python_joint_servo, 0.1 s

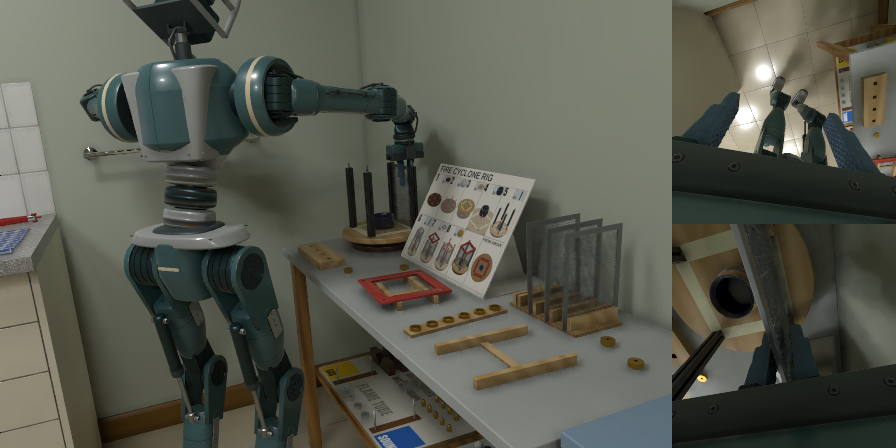R joints 81 33 -91 45 89 -80 -34, 611 -340 951, 0 0 -100, 71 -70 0, 16. L joints 94 64 -69 121 -75 110 78, 359 266 1165, 0 0 -100, 30 -95 0, 91. Torso joints 474. Base. Camera -1091 -924 1251, 87 43 -23, 43 -90 -8
right.servo_j([1.421, 0.582, -1.597, 0.788, 1.560, -1.404, -0.586])
right.gripper.move(0.016)
left.servo_j([1.637, 1.114, -1.202, 2.115, -1.316, 1.920, 1.358])
left.gripper.move(0.091)
torso.move(0.474)
base.move(0.000, 0.000, 0.000)

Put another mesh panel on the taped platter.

right.servo_j([1.475, 0.607, -1.578, 0.835, 1.556, -1.468, -0.565])
